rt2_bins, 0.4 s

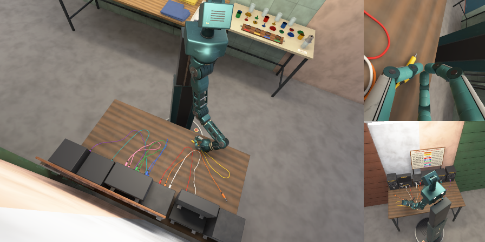R 271 57 49, -64 -46 -62, -76 52 40, 5, tips 0 -12 152, 8 5 151, -10 6 152. Base. Camera 807 -231 1374, -46 12 -88, 6 99 11

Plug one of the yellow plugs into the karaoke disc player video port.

0 150 156 128 125 131 149 220 128 122 129 134 131 129 123 131 129 128 128 128
